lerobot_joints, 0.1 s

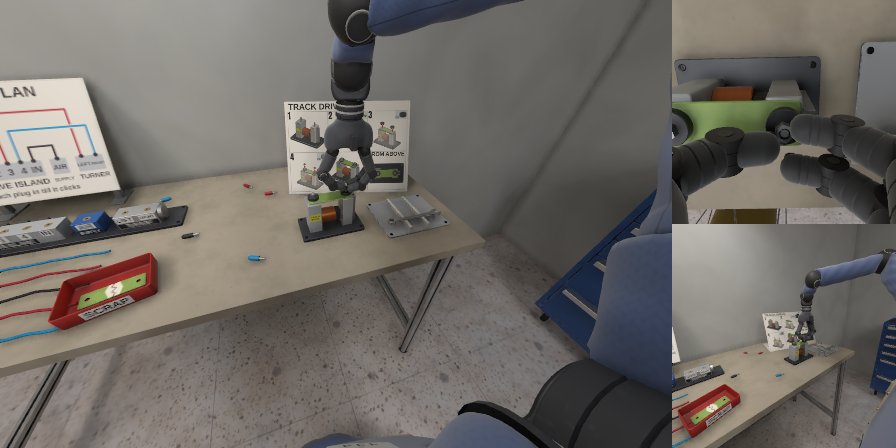R joints 140 36 -122 121 -70 34 -99, 628 -177 123, 0 0 -100, -3 -100 0, 3, tips 0 -15 159, 15 13 161, -15 9 159. Torso joints 458. Base. Head -14 40. Camera 137 -25 433, 74 -18 -65, -24 -97 0
{"j1.pos": 140.3, "j2.pos": 35.9, "j3.pos": -121.8, "j4.pos": 120.8, "j5.pos": -70.2, "j6.pos": 33.5, "j7.pos": -98.8, "grip.pos": 2, "thumb_x.pos": 0.0, "thumb_y.pos": -14.5, "thumb_z.pos": 158.8, "index_x.pos": 15.2, "index_y.pos": 13.3, "index_z.pos": 160.8, "middle_x.pos": -15.2, "middle_y.pos": 8.5, "middle_z.pos": 159.3, "t1.pos": 458.2, "forward.pos": 0.0, "left.pos": 0.0, "turn_left.pos": 0.0, "pan.pos": -14.1, "tilt.pos": 39.9}

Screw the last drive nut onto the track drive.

{"j1.pos": 139.0, "j2.pos": 36.1, "j3.pos": -119.9, "j4.pos": 120.6, "j5.pos": -71.7, "j6.pos": 33.2, "j7.pos": -74.7, "grip.pos": 0, "thumb_x.pos": 0.0, "thumb_y.pos": -9.5, "thumb_z.pos": 155.8, "index_x.pos": 15.2, "index_y.pos": 8.3, "index_z.pos": 158.6, "middle_x.pos": -15.2, "middle_y.pos": 8.0, "middle_z.pos": 158.4, "t1.pos": 457.7, "forward.pos": 0.1, "left.pos": 0.0, "turn_left.pos": 0.0, "pan.pos": -14.1, "tilt.pos": 39.9}
